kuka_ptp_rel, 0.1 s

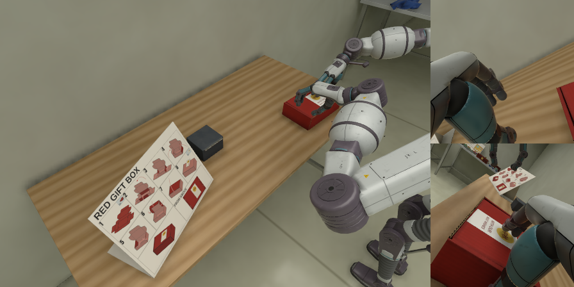R joints 76 47 -76 89 128 -46 -81, 677 -81 852, 5 40 -91, 0 91 40, 118, tips 21 -12 152, 30 126 155, 6 127 155. L joints 57 57 -62 140 -4 -92 82, 585 208 974, 41 10 -91, -88 -22 -42, 50, tips 22 -23 153, 30 -94 155, 5 -94 155. Torso joints 499. Base. Camera 144 1055 1697, 54 -43 -72, -65 -76 -4

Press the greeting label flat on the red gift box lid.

R: PTP_REL {A1 -0.36, A2 -0.25, A3 0.18, A4 -0.53, A5 0.02, A6 -0.14, A7 -0.45}
R: GRIP(117.9)
L: GRIP(49.9)
